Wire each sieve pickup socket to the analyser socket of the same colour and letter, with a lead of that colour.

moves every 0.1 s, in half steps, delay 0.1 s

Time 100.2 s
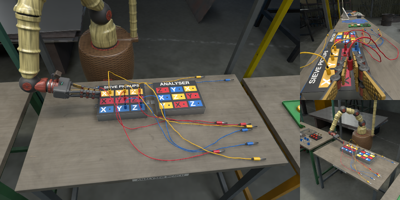C549 R441668410597524509509500400013e398562453

R541512517502500492500
R523504507
hold
R501498504
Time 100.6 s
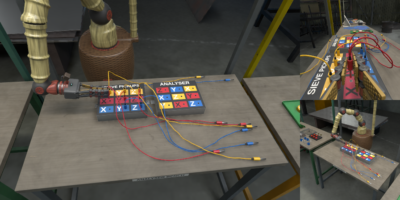C549 R449671414598517509509500400013e400565451

hold
hold
hold
R504504499
R504510499
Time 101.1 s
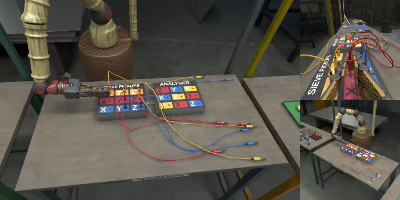C549 R449671414598517509509500400013e399566451

R504516499
R502516500
R502518502
R502520502
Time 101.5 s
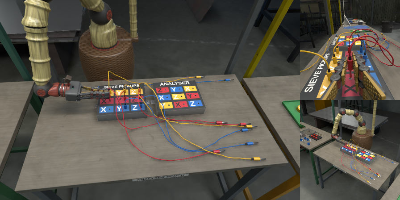C549 R449675413598517509510500400013e399569448

R502522502
R502520500498500502500
R502522500
R502520500499500504500
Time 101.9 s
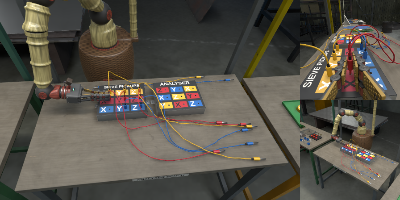C549 R449679414598516510510500400013e398573446

R502520500
R504524501500500508500
R504528501
R504522501
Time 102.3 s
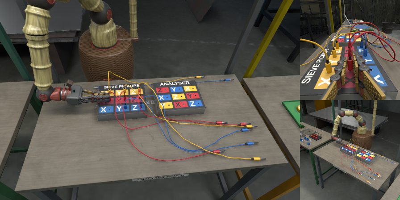C549 R449681414598516510510500401013e398575445

R504516501499502506500
hold
hold
hold
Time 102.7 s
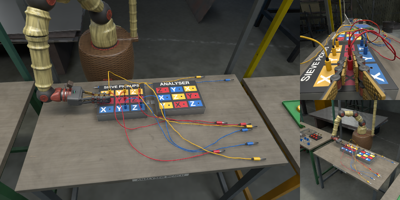C549 R449682414598517510510500401013e398575445

R504508501499502504500
R504500501500500502511
hold
R504498501500502502500
hold
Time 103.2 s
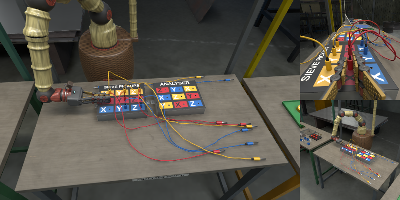C549 R449683414598516510511500401015e398576445

hold
hold
R497496503
R484494500500500502500
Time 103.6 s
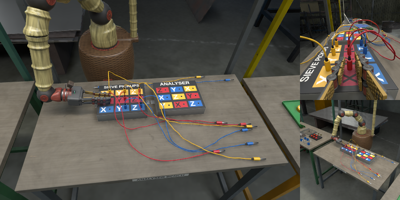C549 R449683414598517509509500400024e398575445

R468488497501500506500
R458474497498500518500
R453462498495500530500
R460458505496500536500
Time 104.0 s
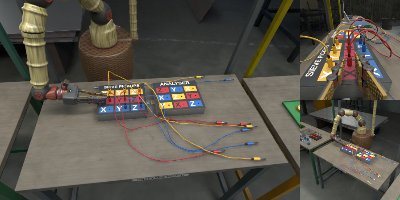C549 R443681413597523509509500400024e396571448

R470464514496498536500
R481468520496498538500
R488472526498500538500
R493476531498500538500
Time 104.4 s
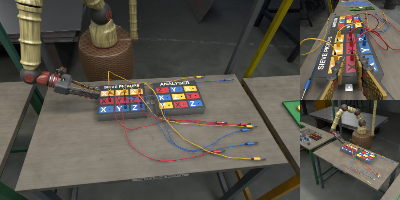C549 R436673415588548508510499400024e401553461

R498478536496498538500
R502478537496498538500
R503482540498500536500
R505486540498500536500
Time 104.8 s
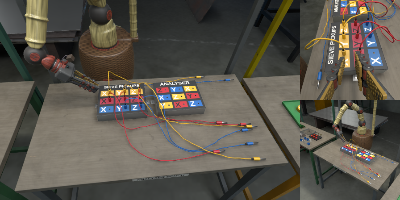C549 R435669422571570506510499400024e411538477

R503488540498498538500
R503490540496498538500
R503494542496498536500
R505498542498500536500
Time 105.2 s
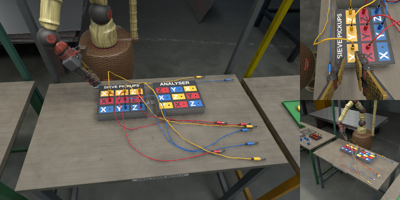C549 R436667430549587504510499400024e422528493

R503502540498500538500
R503506540496500538500
R503510542496500536500
R503516542498500536500e521490525
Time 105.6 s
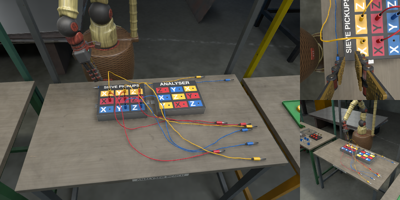C549 R436668439523597502510499400024e430523507

R502522539498500536500
R502530535497500534500
R502536535497500532500
R502530527497500524500
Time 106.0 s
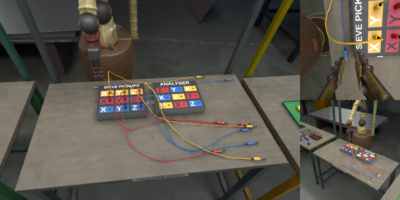C549 R437673446496600499510500401024e434522511

R500524518498500516500
R498512510
R497504503500500502500
hold
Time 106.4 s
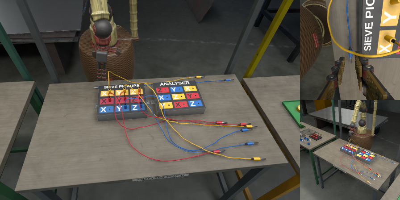C549 R438679450483599498510500401024e437524508

hold
hold
hold
R496496501
hold
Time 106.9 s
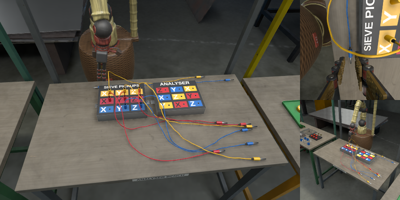C549 R438679450483598498511500401024e437524508

hold
hold
R496502501499500494500
R495506503497498487500
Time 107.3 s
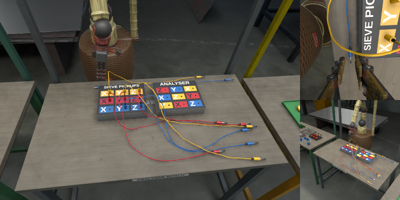C549 R437679450485599498511499401024e437524508

R491512504492496480500
R491518504489496477500
R491530502492498482500
R494540501496498491500
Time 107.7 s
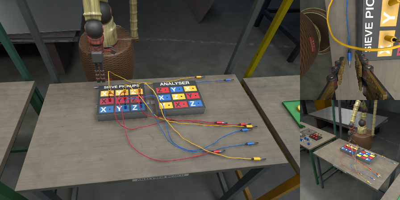C549 R436683451498600492512492401024e434524509

R496548499
R498548502
R499540504
R499528504498500500476
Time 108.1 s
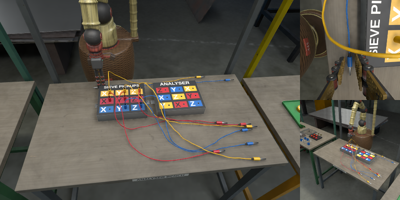C549 R436694450500600492513492401024e434528498

R497514503
R498502502
hold
hold
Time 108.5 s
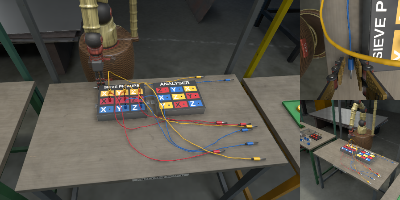C549 R436697451501600491513491401021e434530494

hold
hold
hold
hold
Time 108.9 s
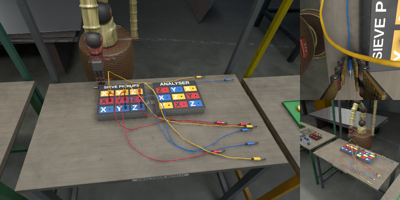C549 R436697451501600491513491401013e434530494

R498480502501500496500e493500531
R496462501502500490500
R493444503505498479500
R492434500507498471500
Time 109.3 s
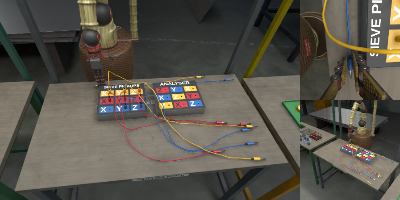C549 R435690451508599493513492401013e432528504

R494434490506498464500
R496438481506498462500
R498446471509498461500
R500450463509498461500
